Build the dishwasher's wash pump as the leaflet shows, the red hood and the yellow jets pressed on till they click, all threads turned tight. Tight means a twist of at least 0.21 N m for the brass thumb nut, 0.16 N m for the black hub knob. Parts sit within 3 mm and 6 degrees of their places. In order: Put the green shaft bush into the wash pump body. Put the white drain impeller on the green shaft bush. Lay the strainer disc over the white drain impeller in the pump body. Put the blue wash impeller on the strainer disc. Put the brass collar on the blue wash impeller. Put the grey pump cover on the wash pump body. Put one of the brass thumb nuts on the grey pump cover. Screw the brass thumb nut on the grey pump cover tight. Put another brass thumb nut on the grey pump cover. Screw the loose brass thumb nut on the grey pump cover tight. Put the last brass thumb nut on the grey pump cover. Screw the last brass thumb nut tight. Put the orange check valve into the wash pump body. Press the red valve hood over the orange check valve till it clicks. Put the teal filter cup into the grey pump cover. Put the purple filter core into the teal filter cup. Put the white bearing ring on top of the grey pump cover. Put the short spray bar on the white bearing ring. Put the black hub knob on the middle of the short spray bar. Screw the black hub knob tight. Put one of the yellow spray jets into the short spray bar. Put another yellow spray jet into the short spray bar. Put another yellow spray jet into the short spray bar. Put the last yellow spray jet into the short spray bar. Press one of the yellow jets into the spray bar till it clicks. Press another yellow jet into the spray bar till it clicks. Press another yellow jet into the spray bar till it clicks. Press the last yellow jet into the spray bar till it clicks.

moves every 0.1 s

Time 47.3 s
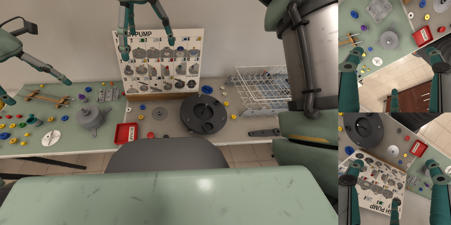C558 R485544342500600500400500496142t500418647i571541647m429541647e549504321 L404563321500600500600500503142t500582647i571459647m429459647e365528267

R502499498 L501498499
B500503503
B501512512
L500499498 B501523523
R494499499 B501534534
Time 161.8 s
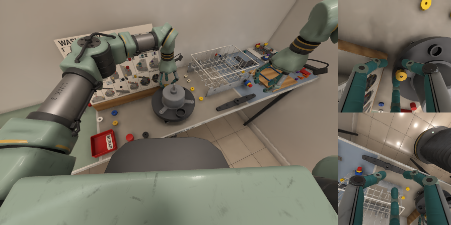C558 R606588344500600501404500473045t500470647i526515646m474515646e639541282 L501616378500600500594500465044t500527646i523487646m466485649e450549330

L518498509m511500498
L522498500m512502497
L521498488m509505497
L513499479m505505498
L504499474e486504502
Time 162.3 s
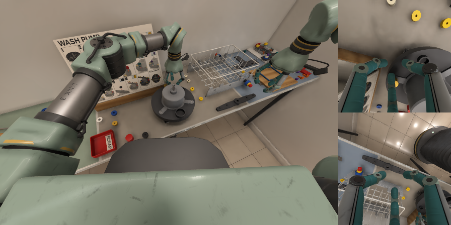C558 R606588344500600501404500473045t500470647i526515646m474515646e638541281 L509616378500600500594500465035t500527646i523487646m485482644e458549329

L492500476m496504501
L484501481m492502503
L479501490m489500504
L478501499m486498505
L479501508m487493505
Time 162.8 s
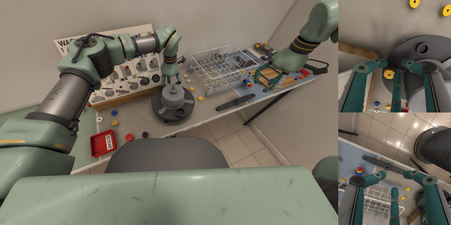C558 R606588344500600501404500473045t500470647i526515646m474515646e638541282 L504616373500600500594500465035t500527646i523487646m477496645e447550330

L483501514m488493504
L491500518m495492502
L500499519m501494500
L510499515m505497499
L518498509m509499499
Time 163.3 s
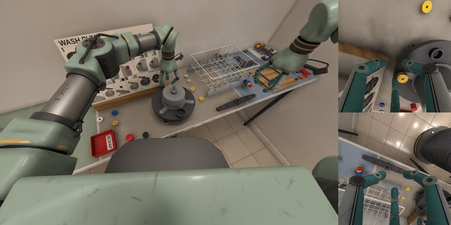C558 R607588344500600501404500473045t500470647i526515646m474515646e639541282 L503617381500600500594500465044t500527646i523487646m468482648e453550330

L522498499m510500498
L521498488m510504498
L514499479m508506498
L504499473m504507499
L493500475m497506501
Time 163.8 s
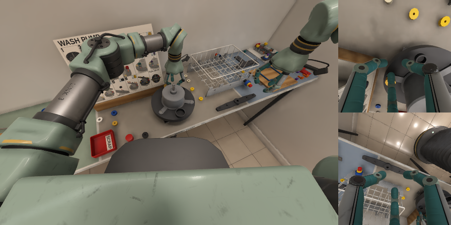C558 R606588344500600501404500473045t500470647i526515646m474515646e638541282 L509616375500600500594500465032t500527646i523487646m489485643e456549329

L484501481m492503503
L479501490m488499504
L477501499m485498505
L478501502m486493505
L480500499m487492504
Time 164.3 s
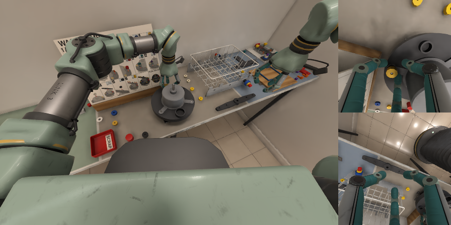C558 R606588344500600501404500473045t500470647i526515646m474515646e638541282 L502616373500600500594500465039t500527646i523487646m472492647e446549330

L486499495m494492502
Lm501495500
L498497496m506497499
Lm507499498
L499498498m505501499
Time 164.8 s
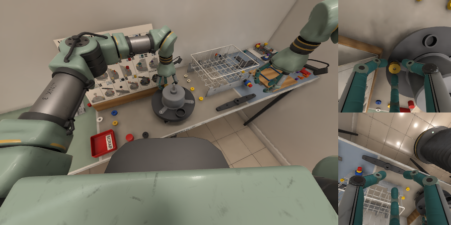C558 R607588344500600501404500473045t500470647i526515646m474515646e639541282 L500616372500600500594500465039t500527646i523487646m475486647e443549330

hold
L500500500
L504500504
L505500508
L501499513
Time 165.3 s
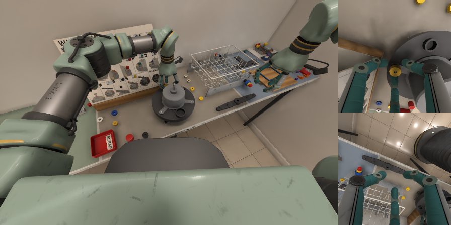C558 R606588344500600501404500473045t500470647i526515646m474515646e639541282 L501616373500600500594500465039t500527646i523487646m475486647e446549330

L499499516
L503499518
L510499515m505503498
L518499509m506504498
L521499499
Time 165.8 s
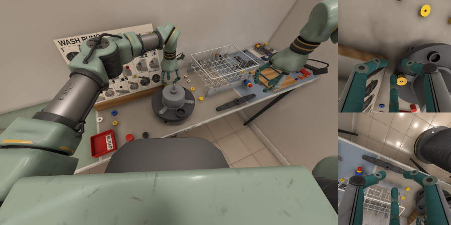C558 R607588344500600501404500473045t500470647i526515646m474515646e639541282 L505617381500600500594500465038t500527646i523487646m478483646e455550330

L520498488m502505499
L513498480m501505499
L504499474
L492500476m494503502e478504502
L483500482m491502503
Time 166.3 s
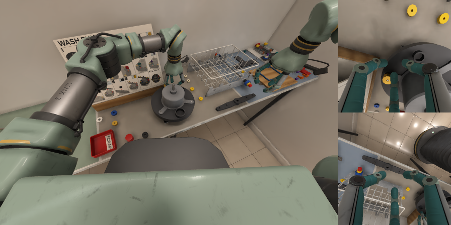C558 R606588344500600501404500473045t500470647i526515646m474515646e638541282 L508616373500600500594500465032t500527646i523487646m483491644e453549330

L479501491m490500503
L478500500m490496503
L482499508m493496502
L486499513
L493499517
